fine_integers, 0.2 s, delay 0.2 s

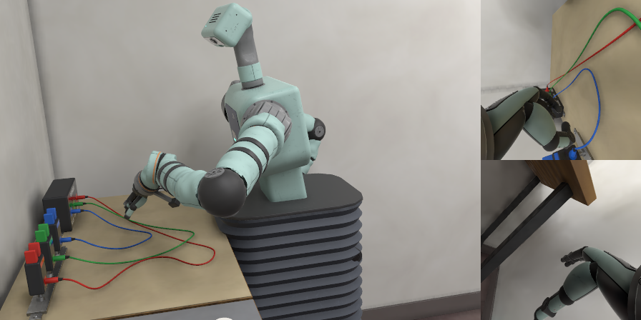R 64 -336 623, 32 -27 -91, 70 -58 42, 81, tips 13 -10 103, 18 89 104, 3 90 105. L 437 131 897, 64 0 -76, 0 100 0, 12, tips 14 -22 91, 15 -57 92, 5 -36 62. Base. Camera 346 1390 1358, -17 -95 -26, -98 19 -5
6402,-33614,62260,24831,11589,2451,8060,1262,-1042,10328,1780,8904,10425,341,8966,10526,43661,13150,89748,-32,24413,56,1161,1443,-2231,9055,1471,-5657,9170,526,-3646,6235,0,0,0

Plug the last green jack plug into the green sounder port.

done
